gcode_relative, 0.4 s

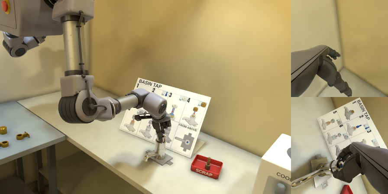R 386 -353 112, 17 -22 -96, 79 61 0, 33, tips 14 23 124, 23 72 125, 5 71 125, -12 43 55, -28 40 51. L 536 447 427, 46 -18 -87, -52 -85 -10, 96, tips 15 12 123, 26 -105 124, 5 -106 125, -16 -106 122, -40 -102 103. Base. Camera -436 -921 671, 72 59 -36, 66 -75 8

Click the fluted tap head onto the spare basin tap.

T1 G91 G1 X-0.4 Y-0.1 Z-5.3 A0.0 B0.0 C0.0 S38.0
T1 M100 (thumb) -4.4 -40.5 14.4
T1 M100 (index) 2.1 23.2 6.6
T1 M100 (middle) 0.0 22.3 8.8
